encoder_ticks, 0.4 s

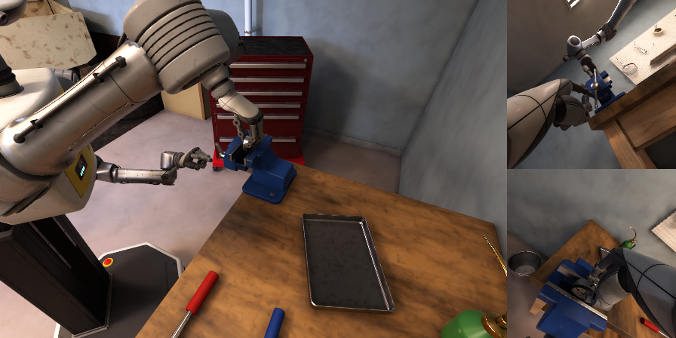R joints 120 40 -102 98 -91 89 -58, 578 -64 1024, 1 0 -100, 70 -72 1, 10, tips 16 37 134, 24 63 136, 6 63 136, -11 56 131. L joints -15 14 -20 105 -37 37 50, 472 94 806, 68 -69 -26, -18 19 -97, 0, tips 27 -85 102, 31 -119 131, 6 -44 70, -11 -41 63. Torso joints 637. Camera 390 -659 1451, 24 72 -65, 95 -32 1
3409,2503,885,3164,1017,3059,1393,10,16,37,134,24,63,136,6,63,136,-11,56,131,1876,2205,1825,3248,1622,2472,2619,0,27,-85,102,31,-119,131,6,-44,70,-11,-41,63,637

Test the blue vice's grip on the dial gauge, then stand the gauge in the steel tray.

3420,2508,888,3171,1011,3063,1395,0,19,61,124,22,47,130,6,54,132,-11,57,131,1876,2205,1825,3248,1622,2472,2619,0,27,-85,102,31,-119,131,6,-44,69,-10,-40,63,637
